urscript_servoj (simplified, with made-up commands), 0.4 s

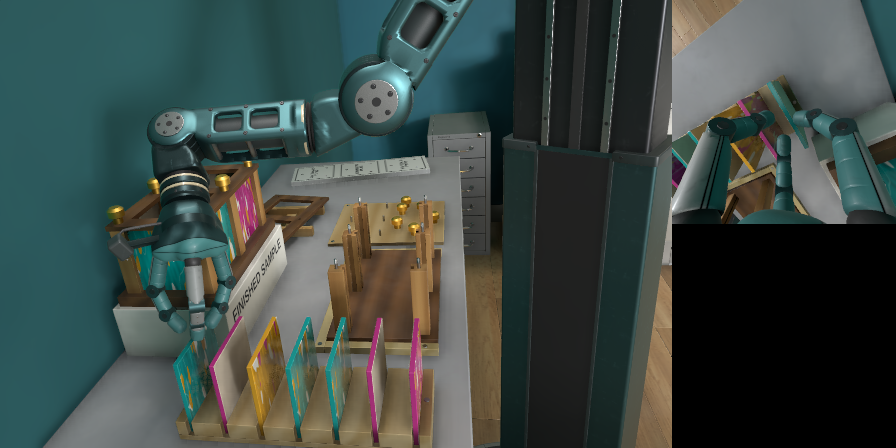R joints 47 29 62 49 -100 72, 467 -257 140, 20 7 -98, -44 -88 -16, 27, tips 0 -22 152, 19 11 152, -19 11 152. Torso joints 833. Base. Camera 747 324 525, -63 -67 -40, -69 72 -11
servoj([0.8257, 0.4996, 1.0892, 0.8578, -1.7445, 1.2500])
rq_move(208)
set_thumb([0.000, -0.022, 0.152])
set_index([0.019, 0.011, 0.152])
set_middle([-0.019, 0.011, 0.152])
set_torso([0.833])
set_base([0.000, 0.000, 0.0000])

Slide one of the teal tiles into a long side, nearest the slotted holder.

servoj([0.8179, 0.5207, 0.9659, 0.8400, -1.6703, 1.1768])
rq_move(226)
set_thumb([0.000, -0.015, 0.152])
set_index([0.015, 0.009, 0.152])
set_middle([-0.015, 0.009, 0.152])
